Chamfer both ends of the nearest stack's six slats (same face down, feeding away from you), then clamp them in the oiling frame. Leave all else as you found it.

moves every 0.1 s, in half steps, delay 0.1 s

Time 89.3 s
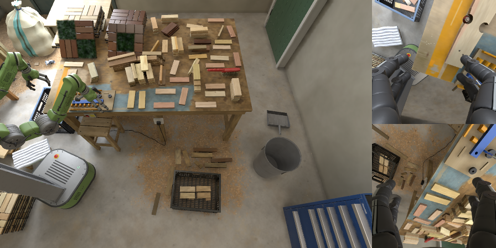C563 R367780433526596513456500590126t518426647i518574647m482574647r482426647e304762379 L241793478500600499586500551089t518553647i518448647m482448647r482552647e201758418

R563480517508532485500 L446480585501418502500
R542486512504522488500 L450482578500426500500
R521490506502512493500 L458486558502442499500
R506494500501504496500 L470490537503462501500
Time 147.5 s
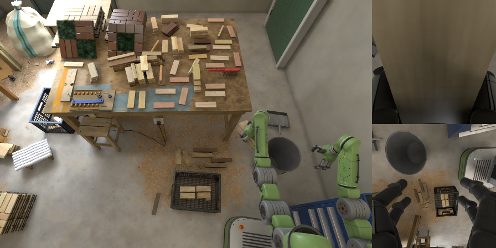C563 R703790337500600500486500401089t518447647i518553647m482553647r482447647e700753264 L605798376500600500411500454043t519529645i518470646m482469646r482529646e603752301

Li502537486m502538484r502464485 B499504500
Li502537485m502538484r502464485 B499503500
Li502537485m502538484r502464485
Li502537486m502538484r502464485 B499501500
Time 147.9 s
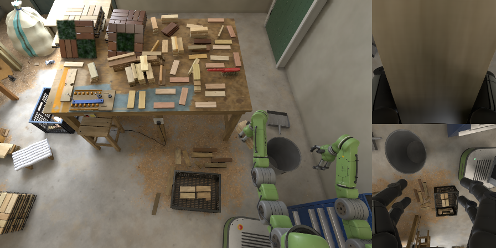C563 R702790337500600500486500401089t518447647i518553647m482553647r482447647e699753264 L603798376500600500411500454043t519529645i518470646m482469646r482529646e601752300

Li502537486m502538484r502464485 B499502499
Lt499472488i502537486m502538484r502464485 B499504499
Li502537485m502538484r502464485 B498505499
Li502537485m502538484r502465485 B498506500
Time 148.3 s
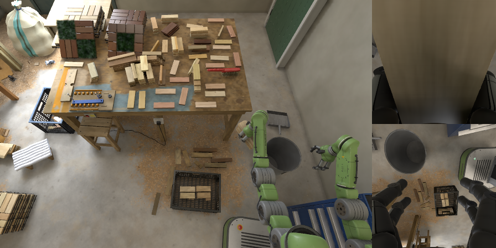C563 R701790336500600500486500401089t518447647i518553647m482553647r482447647e698753263 L603798376500600500411500454043t518529645i518470646m482469646r482529646e600752300

Li502537486m502538484r502465485 B497508499
Li502537486m502538484r502465485 B497509499
Lt500472489i502537486m502539484r502465485 B496510499
Li502537486m502539484r502465485 B497510499
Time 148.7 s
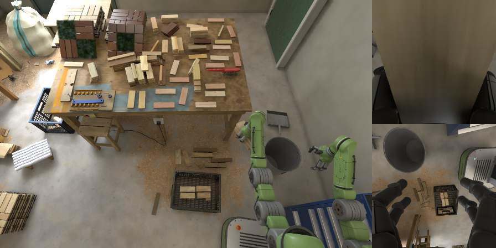C563 R697790336500600500485500401089t518447647i518553647m482553647r482447647e694753262 L599798375500600500411500454043t518529645i518470646m482469646r482529646e597752299

Li502537486m502538484r502465485 B497510498
Li502537486m502538484r502465485 B497510498
Li502537486m502538484r502465485 B496510499
Li502537486m502539484r502465485 B496509499
